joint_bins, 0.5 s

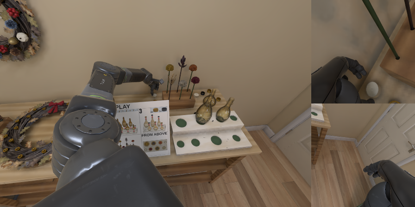R joints -54 65 68 127 83 -70 3, 301 -439 1085, 0 0 -100, 98 20 0, 96, tips 15 -12 123, 21 106 124, 4 106 125, -13 107 122, -28 104 102. L joints 61 67 -93 51 86 -25 21, 480 658 856, -1 0 -100, -88 -48 1, 54, tips 15 -13 124, 23 -81 126, 7 -81 126, -10 -41 66, -22 -39 60. Torso joints 388. Base. Head 53 46. Camera 39 65 1482, 42 56 -72, 79 -61 0

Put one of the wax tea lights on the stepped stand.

128 128 128 128 128 128 128 255 128 128 128 128 128 128 128 128 128 128 128 128 128 128 128 127 127 129 126 130 128 126 144 128 128 128 128 128 128 128 128 128 128 128 128 128 128 128 128 128 128 128 128 128
